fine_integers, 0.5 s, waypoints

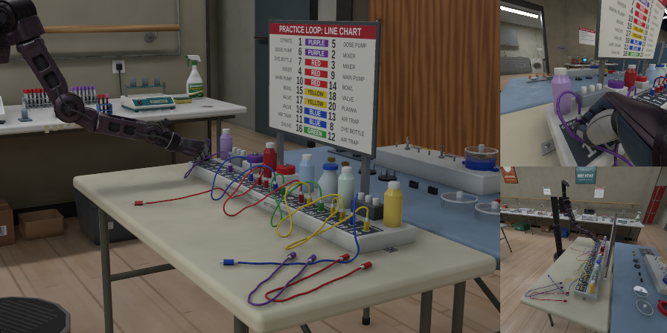R 473 -542 54, 69 -4 -72, 14 -97 20, 0, tips 22 37 102, 13 52 107, 5 38 53, -9 36 47, -18 35 43. Base. Camera -1325 -1785 526, 84 50 -22, 51 -86 0
47307,-54228,5409,27796,3130,11117,0,2205,3705,10182,1266,5207,10654,536,3760,5263,-877,3628,4721,-1833,3495,4289,0,0,0

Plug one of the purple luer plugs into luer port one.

47451,-54002,5263,27905,3126,11084,1549,1103,1926,10434,1273,5672,10517,541,3658,6194,-874,3402,5456,-1739,3296,4907,-10,-7,-1
